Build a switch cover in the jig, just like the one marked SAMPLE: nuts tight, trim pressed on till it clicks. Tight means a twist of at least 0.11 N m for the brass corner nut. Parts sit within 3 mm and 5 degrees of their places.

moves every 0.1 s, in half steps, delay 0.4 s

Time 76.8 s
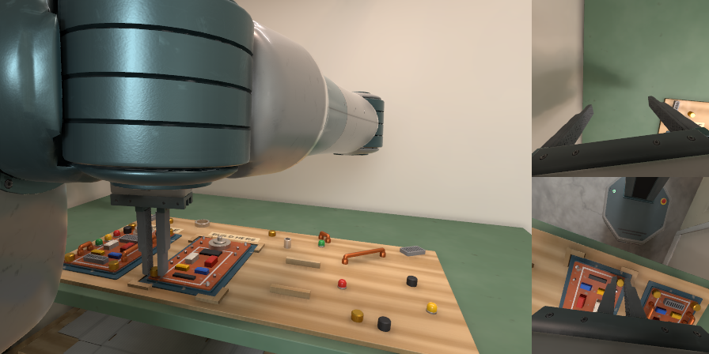C512 R455576396500600500405500532017e539508396 L385557504500600500600500494128e348493426

R498498498500642500500
R498498498500642500500
R498498498500642500500
R498498498500642500500e500514498
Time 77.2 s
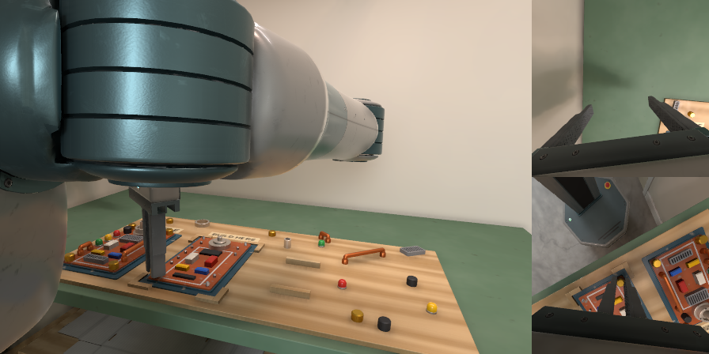C512 R455576396500600500460500592017e539510396 L385557504500600500600500494128e348493426

R498498498500642500500
R498498500500642500500
R498498500500642500500
R498498500502642500500
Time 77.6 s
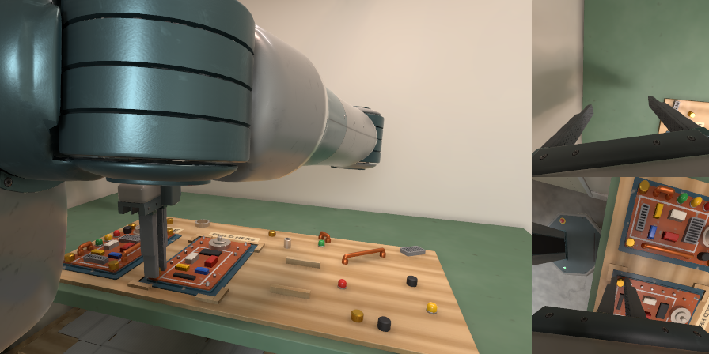C512 R455576396500600500541500591017e539513396 L385557504500600500600500494128e348493426

R498498498502642500500
R500498498502642500500e502518496
R500498500502642500500
R500498500502642500500
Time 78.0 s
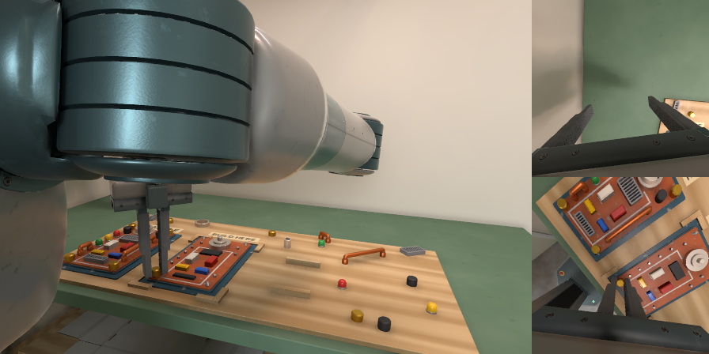C512 R455576396500600499595500530017e539516395 L385557504500600500600500494128e348493426

R500498500502642500500
R500498498500634500500e500518496
R500498498500594500500
R500496498500550500500
